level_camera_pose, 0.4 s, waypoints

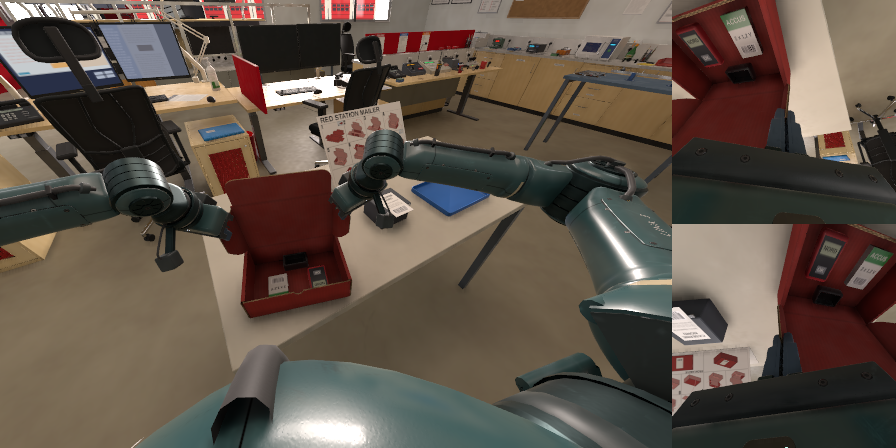R 21 350 413, -26 89 37, -77 4 -63, 2. L -247 352 344, 6 89 45, -98 -4 20, 2. Base. Head -16 43. Camera 547, 0 68 73, 100 0 0
R505587353474589537423504437002 L438588336506589545402496520002 B500500500 E500500

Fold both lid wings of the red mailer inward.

R503589350482586548408503461000 L442589334495586551400499492000 E501500
